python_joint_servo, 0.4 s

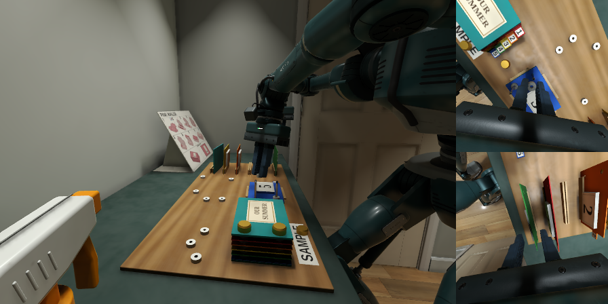R joints 102 97 -105 140 -93 89 -28, 266 -347 771, 0 0 -100, 95 -31 0, 31. L joints 95 -8 -106 84 85 -80 -60, 411 -102 729, 19 10 -98, 45 -89 0, 15. Torso joints 218. Base. Camera 578 390 887, -17 -96 -21, -98 17 0
right.servo_j([1.779, 1.687, -1.829, 2.443, -1.624, 1.556, -0.495])
right.gripper.move(0.031)
left.servo_j([1.650, -0.138, -1.846, 1.468, 1.490, -1.398, -1.047])
left.gripper.move(0.015)
torso.move(0.218)
base.move(0.000, 0.000, 0.000)

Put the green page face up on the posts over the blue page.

right.servo_j([1.644, 1.655, -1.932, 2.412, -1.791, 1.386, -0.476])
left.servo_j([1.631, -0.130, -1.856, 1.435, 1.477, -1.385, -1.081])
left.gripper.move(0.012)
